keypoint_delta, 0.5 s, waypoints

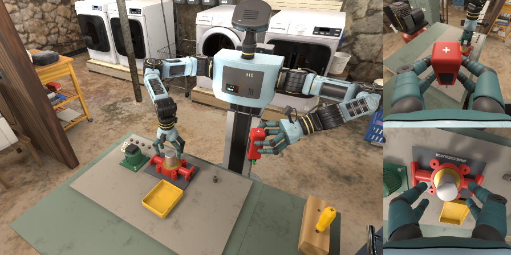R -105 638 680, 1 100 0, 95 -1 -32, 73, tips 19 -43 131, 19 45 131, -19 46 132, -19 -46 131. L 211 470 543, -90 44 2, 3 1 100, 35, tips 19 24 130, 19 -27 131, -19 -27 131, -19 24 131. Base. Camera 766, -1 60 80, 100 2 0

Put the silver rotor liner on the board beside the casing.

R501522499541499487458500515t500523500i500478500m500479500r500522500 L500499500500501486501501515t500469485i499546472m499546472r499456473 B500500500
